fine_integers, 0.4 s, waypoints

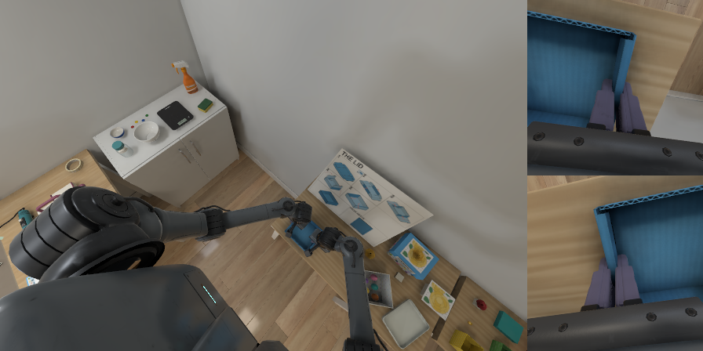R 415 -102 25, 0 1 -100, 0 100 1, 9. L 414 33 26, 0 0 -100, 0 100 0, 10. Base. Camera 202 42 936, 29 28 -92, 71 -71 0
41485,-10166,2485,-36,31399,90,894,41354,3318,2611,9,-31376,73,1046,0,0,0

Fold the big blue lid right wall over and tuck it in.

41483,-10331,2402,-12,31402,-11,0,41333,3073,2512,-128,-31376,72,2545,1,4,0
